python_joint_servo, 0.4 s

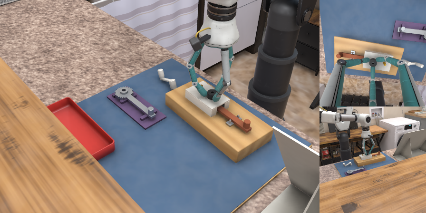R joints 89 15 -102 122 82 -80 -141, 396 88 90, 1 0 -100, -38 -93 0, 23, tips 0 -18 199, 16 9 199, -15 9 199. Torso joints 483. Camera 927 555 636, -47 -60 -64, -78 63 -1
arm.servo_j([1.560, 0.265, -1.782, 2.123, 1.438, -1.400, -2.454])
arm.gripper.move(0.023)
arm.move_thumb(0.000, -0.018, 0.199)
arm.move_index(0.016, 0.009, 0.199)
arm.move_middle(-0.015, 0.009, 0.199)
torso.move(0.483)

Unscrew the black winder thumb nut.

arm.servo_j([1.509, 0.274, -1.734, 2.122, 1.420, -1.454, -1.414])
arm.gripper.move(0.027)
arm.move_thumb(0.000, -0.020, 0.199)
arm.move_index(0.018, 0.010, 0.199)
arm.move_middle(-0.017, 0.010, 0.199)
